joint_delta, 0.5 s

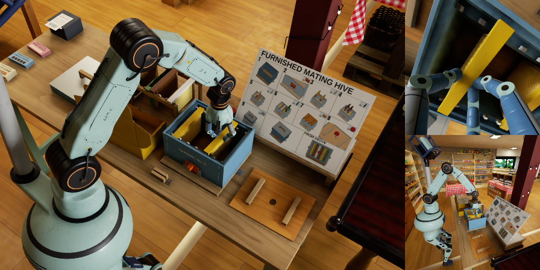R joints 16 27 107 -1 40 -110, 445 -146 155, -2 -4 -100, -8 100 -4, 13, tips 0 -25 146, 2 7 145, -9 7 142. Torso joints 291. Base. Camera -295 -681 1284, 48 40 -78, 64 -77 0

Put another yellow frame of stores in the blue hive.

R504492521509464457487t500519492i486483486m510492493 B500500500
